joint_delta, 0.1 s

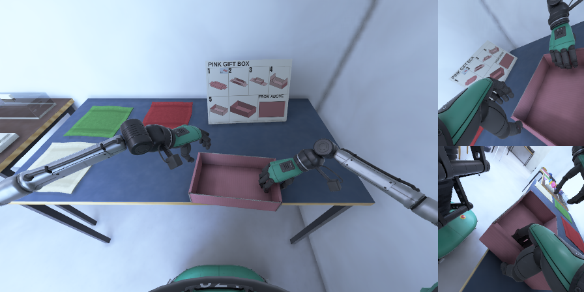R joints 29 54 -44 96 95 -68 -75, 396 -196 30, -1 5 -100, -8 100 5, 34, tips 15 22 124, 21 71 125, 4 71 125, -12 72 122, -27 73 109. L joints 47 55 -60 120 49 -44 19, 463 66 155, 16 -17 -97, -69 68 -23, 51, tips 15 -14 124, 21 -80 125, 4 -80 125, -13 -80 122, -28 -82 109. Torso joints 302. Base. Head 0 44. Camera 111 0 576, 67 0 -74, 0 -100 0

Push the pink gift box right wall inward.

R499502501504500501502500t501501500i500500500m500500500r500499500l500500500 L500500500500500500499499t500500500i500500500m500500500r500500500l500500499 B500500500 E501499
